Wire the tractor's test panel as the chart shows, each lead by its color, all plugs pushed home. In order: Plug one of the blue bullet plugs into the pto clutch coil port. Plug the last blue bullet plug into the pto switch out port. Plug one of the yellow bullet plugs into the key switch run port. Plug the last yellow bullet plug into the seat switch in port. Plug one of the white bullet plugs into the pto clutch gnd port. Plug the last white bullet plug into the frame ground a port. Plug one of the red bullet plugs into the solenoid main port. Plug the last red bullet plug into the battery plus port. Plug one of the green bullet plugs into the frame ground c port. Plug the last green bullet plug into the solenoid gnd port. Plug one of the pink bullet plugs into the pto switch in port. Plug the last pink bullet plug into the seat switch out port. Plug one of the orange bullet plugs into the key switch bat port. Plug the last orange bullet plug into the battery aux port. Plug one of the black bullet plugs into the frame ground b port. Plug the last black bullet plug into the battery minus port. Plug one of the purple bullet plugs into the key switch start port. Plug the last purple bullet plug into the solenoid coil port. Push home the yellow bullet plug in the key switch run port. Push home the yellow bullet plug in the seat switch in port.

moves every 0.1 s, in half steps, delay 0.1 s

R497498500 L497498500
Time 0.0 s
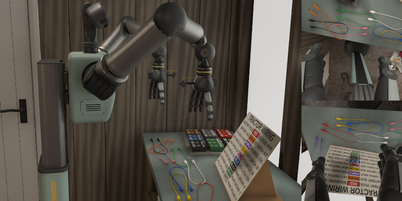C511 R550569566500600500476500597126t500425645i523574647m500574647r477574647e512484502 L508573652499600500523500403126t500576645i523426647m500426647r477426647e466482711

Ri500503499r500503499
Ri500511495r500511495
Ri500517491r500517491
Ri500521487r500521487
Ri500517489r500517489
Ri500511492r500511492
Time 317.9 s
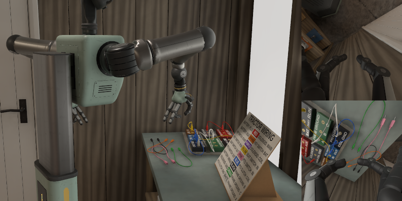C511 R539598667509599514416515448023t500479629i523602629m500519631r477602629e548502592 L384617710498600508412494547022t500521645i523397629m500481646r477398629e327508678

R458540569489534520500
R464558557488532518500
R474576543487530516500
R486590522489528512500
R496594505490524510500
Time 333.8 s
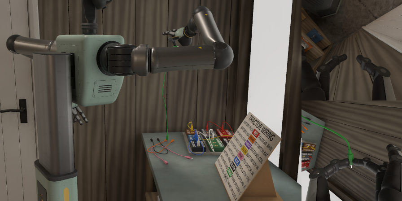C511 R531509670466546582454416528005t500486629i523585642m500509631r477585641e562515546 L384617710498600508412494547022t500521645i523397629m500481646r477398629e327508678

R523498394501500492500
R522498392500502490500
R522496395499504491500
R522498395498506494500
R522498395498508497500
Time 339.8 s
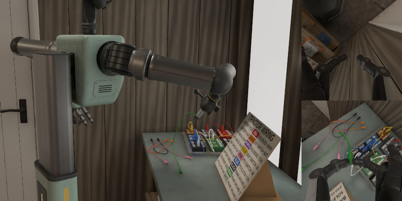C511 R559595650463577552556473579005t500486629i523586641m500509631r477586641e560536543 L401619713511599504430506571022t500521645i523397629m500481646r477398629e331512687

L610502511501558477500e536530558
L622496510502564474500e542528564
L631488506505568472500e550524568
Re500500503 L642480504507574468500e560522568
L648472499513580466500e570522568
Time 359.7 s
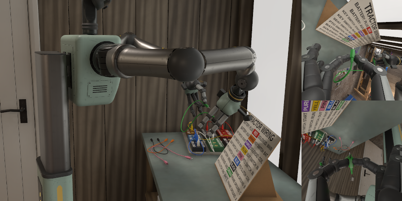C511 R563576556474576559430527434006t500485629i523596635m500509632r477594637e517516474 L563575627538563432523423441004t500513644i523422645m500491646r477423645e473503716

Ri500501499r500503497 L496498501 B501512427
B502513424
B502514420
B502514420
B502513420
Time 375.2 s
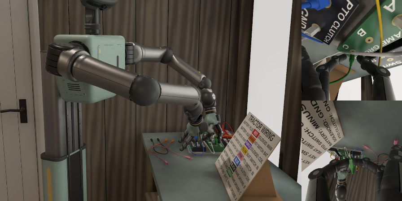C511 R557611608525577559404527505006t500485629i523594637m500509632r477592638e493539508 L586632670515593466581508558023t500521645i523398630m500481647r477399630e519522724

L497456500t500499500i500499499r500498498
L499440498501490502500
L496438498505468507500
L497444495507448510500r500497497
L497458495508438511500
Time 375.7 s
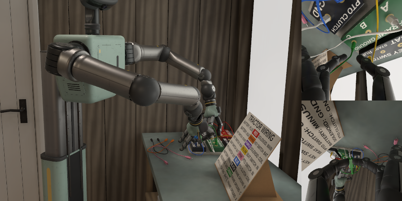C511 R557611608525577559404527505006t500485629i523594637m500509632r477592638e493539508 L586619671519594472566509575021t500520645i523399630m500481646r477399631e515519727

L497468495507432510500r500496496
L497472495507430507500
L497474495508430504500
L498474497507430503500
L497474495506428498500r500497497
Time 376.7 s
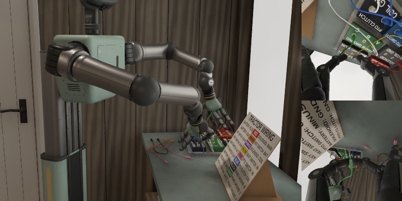C511 R557611608525577559404527505006t500485629i523594637m500509632r477592638e493539508 L586611670530594514445505583021t500520645i523399630m500481646r477399631e526517717

L496548498501452487500
L496550498500476493500
L494538499
L496518501500500500500
Lm500501500
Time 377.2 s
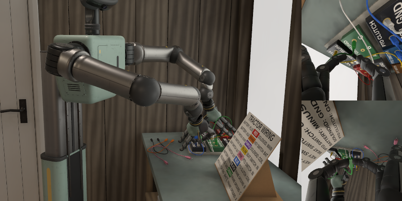C511 R557611608525577559404527505006t500485629i523594637m500509632r477592638e493539508 L586622670532592521429508570022t500520645i523399630m500480647r477399631e531521712

hold
Lm500502500
L496502498
L496510498
L496522498m500502500e509504489
L497530500e511504488
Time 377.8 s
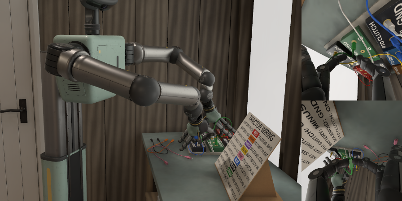C511 R557611608525577559404527505006t500485629i523594637m500509632r477592638e493539508 L586624670532593521429508570022t500520645i523399630m500481647r477399631e532522711

L497532500
L496526498
L496514498
hold
Lm500499500
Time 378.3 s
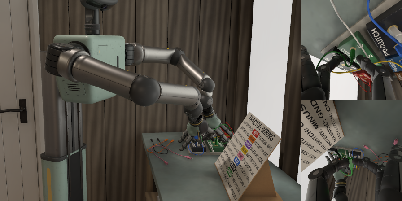C511 R557611608525577559404527505006t500485629i523594637m500509632r477592638e493539508 L586631670531593521429508570020t500520645i523399630m500482647r477399631e533523709

L497496500
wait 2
Lt500499500m500502500r500498498
Lt500495500m500506500
hold
Lt500495500m500506500r500498498
Lt500495500m500506500
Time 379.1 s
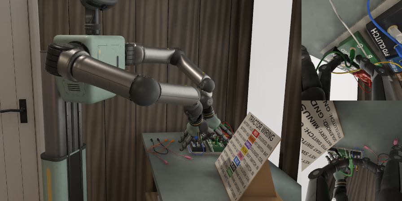C511 R557611608525577559404527505006t500485629i523594637m500509632r477592638e493539508 L586631670532593521429508570013t500517645i523399630m500486647r477399631e533523709

Lt500495500m500506500
Lt500496499i500499499m500507497
Lt500484493i500501501m500525487r500500499
Lt500474486i500504503m500538475r500503502
Lt500471483i500507506m500542471r500506504
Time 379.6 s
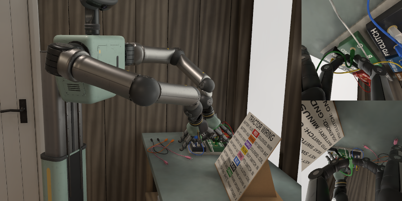C511 R557611608525577559404527505006t500485629i523594637m500509632r477592638e493539508 L586631670532593521429508570006t500514645i523400631m500490647r477402633e533523709

Li500507505m500541471r500505504
Li500506505r500503502
Li500507505r500501501
Li500507504r500502501
Li500504503r500503502
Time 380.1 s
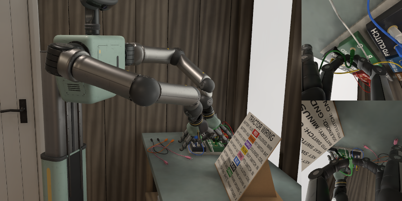C511 R557611608525577559404527505006t500485629i523594637m500509632r477592638e493539508 L586631670532593521429508570004t500512644i523409639m500490646r477409639e533523709

Li500504502
Li500504502r500503502
Li500502501r500502501
Li500503501
hold
Li500503502r500502501
Li500504502r500503501
hold
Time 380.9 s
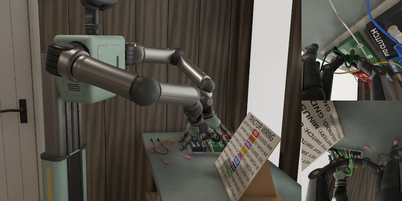C511 R557611608525577559404527505006t500485629i523594637m500509632r477592638e493539508 L586631670532593521429508570004t500512644i523418644m500490646r477415642e533523709

Li500501500r500503502
Li500501500r500505502
L499496498
Li500502501r500502501
Lr500502501
hold
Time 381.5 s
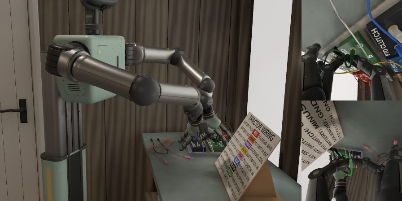C511 R557611608525577559404527505006t500485629i523594637m500509632r477592638e493539508 L586631670531593521429508570004t500512644i523422645m500490646r477421645e533523709

hold
L497504500505500494500
L496512501509500492500
L493510500507500493500
L493510500503500498500
L496508501
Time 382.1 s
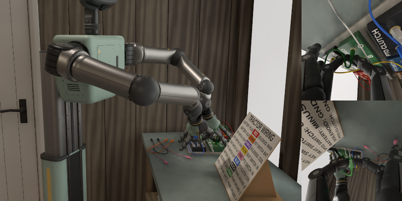C511 R557611608525576559404527505005t500485629i523594637m500509632r477592638e493539508 L586631669536590525429509570004t500512644i523422645m500490646r477422645e534524707

L497510500
L498520501
L497528502
L495526503
hold
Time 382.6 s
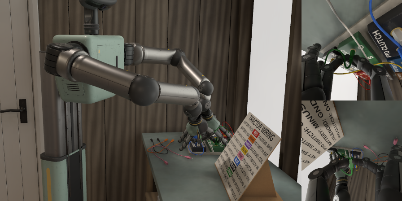C511 R557611608525576559404527505006t500485629i523594637m500509632r477592638e493539508 L586634670536590525429509570004t500511643i523422645m500490647r477422645e535526707

L497498500
L496488501
L497488500
hold
hold
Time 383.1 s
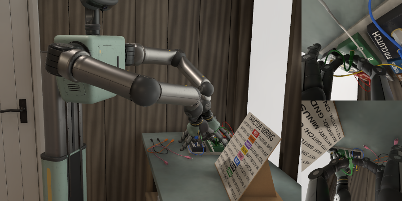C511 R557611608525577559404527505006t500485629i523594637m500509632r477592638e493539508 L586634670535590525429508570004t500511643i523422645m500490647r477422645e534525707

hold
hold
Lt500475486m500541471
L496492498t500482491i500493497m500532480r500494497
Lt500496498i500484490m500511494r500486492
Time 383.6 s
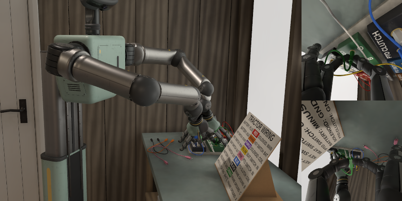C511 R557611608525577559404527505006t500485629i523594637m500509632r477592638e493539508 L586633670536590525429509570004t500511644i523422645m500490647r477422645e534525707

Lt500506501i500482489m500496499r500482490
Lt500507501m500493499r500484489
Lt500507501i500489492m500493500r500487490
Li500492494
Lt500502500m500498500
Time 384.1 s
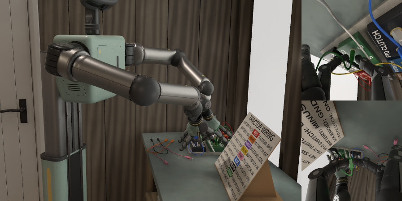C511 R557611608525576559404527505006t500485629i523594637m500509632r477592638e493539508 L586632670536590525429509570019t500519645i523400631m500483646r477399630e534525707

hold
Lt500499500m500501500
Li500499499
hold
hold
L497494500496500505500
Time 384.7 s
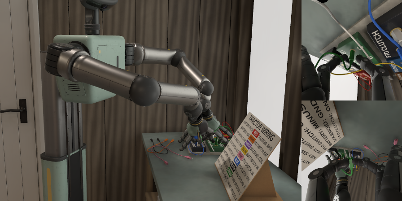C511 R557611608525577559404527505006t500485629i523594637m500509632r477592638e493539508 L586633670536590525429509570018t500519645i523399630m500483646r477397629e534525707

L499490498491500508500
L500490500492500506500
hold
hold
hold
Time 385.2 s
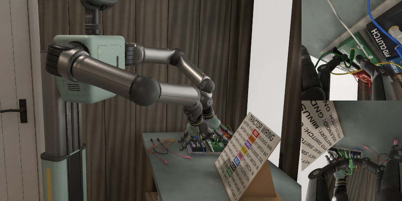C511 R557611608525577559404527505006t500485629i523594637m500509632r477592638e493539508 L586632670532592521429509570018t500519645i523399630m500483646r477397629e533524709

Lt500498500m500501500
Lt500495500m500505500
hold
Lt500495500m500505500
Lt500495500m500505500
Lt500501500m500505500
Lt500494498i500499499m500509497r500501501
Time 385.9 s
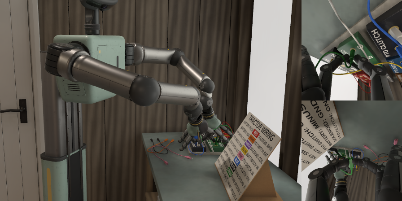C511 R557611608525577559404527505006t500485629i523594637m500509632r477592638e493539508 L586632670532592521429509570009t500515645i523399630m500488647r477397629e533524709

Lt500482492i500502501m500525487r500505504
Lt500472485i500505504m500537475r500506505
Lt500471483i500507505m500540471r500506505
Li500505504m500540472r500506505
Li500503502r500506505
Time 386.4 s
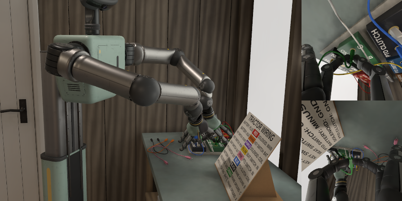C511 R557611608525577559404527505006t500485629i523594637m500509632r477592638e493539508 L586632670532592521429509570004t500512644i523409639m500490646r477405635e533524709

Lt500473484i500501501r500507505
Li500501501r500507504
Li500502501
Li500501501r500506503
Lr500507504
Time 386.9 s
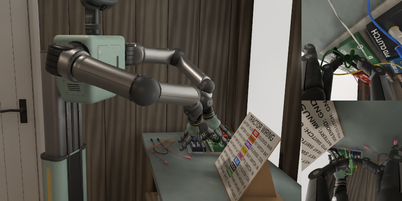C511 R557611608525577559404527505006t500485629i523594637m500509632r477592638e493539508 L586632670532592521429509570004t500512644i523413641m500490646r477413641e533524709

L499498498
L499502498r500506503
L497502500
L494502499
L496502498
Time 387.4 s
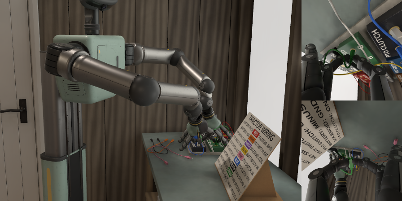C511 R557611608525576559404527505006t500485629i523594637m500509632r477592638e493539508 L586632670532592521429509570004t500511644i523412641m500489646r477421644e533524709

L498502497
L499512498
L498522501
hold
hold
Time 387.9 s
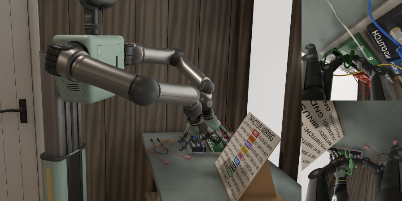C511 R556611608525576559404527505006t500485629i523594637m500509632r477592638e493539508 L586633670533592521429509570004t500511644i523412641m500489646r477421645e533525709

L497506500
L497498500
L497496500
hold
hold
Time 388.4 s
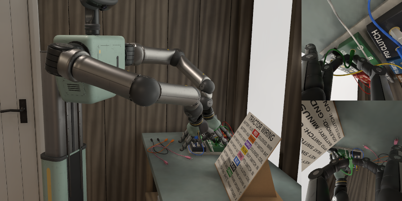C511 R557611608525577559404527505006t500485629i523594637m500509632r477592638e493539508 L586632670532592521429509570004t500511644i523412641m500489646r477421645e533525709

hold
Lt500474485m500540472r500501500
Lt500482490i500496497m500530481r500495497
Lt500497498i500492494m500510494r500484491
Lt500508501i500486489m500494500r500482489
Lt500509501m500492500
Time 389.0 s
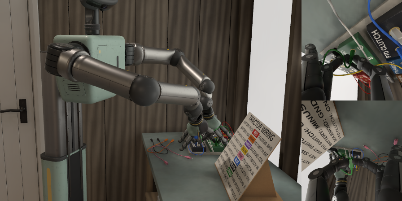C511 R557611608525577559404527505006t500485629i523594637m500509632r477592638e493539508 L586632670532592521429509570006t500513644i523410639m500489646r477411640e533525709

Lt500509501m500491501r500489491
Lt500505501i500493494m500495501
Lt500502500i500496496r500495496
L497494500m500501500
L495478496i500499499m500501500
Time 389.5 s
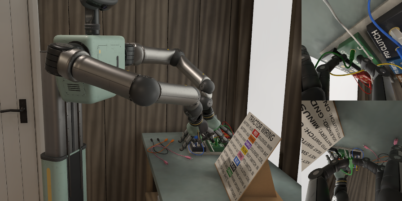C511 R557611608525577559404527505006t500485629i523594637m500509632r477592638e493539508 L586632670532592521429509570023t500521645i523398630m500481647r477398629e533525709

L488458494t500499500
L473440504e487474516
L460432516
L451430527
L450432533
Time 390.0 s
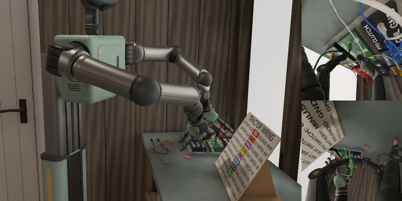C511 R557611608525576559404527505006t500485629i523594637m500509632r477592638e493539508 L580619671532592521429509570021t500520645i523397629m500481647r477397629e526519717

L453430530
L458432527
L469444519
Re502498503 L481460511e487480509
L488480504e498482501
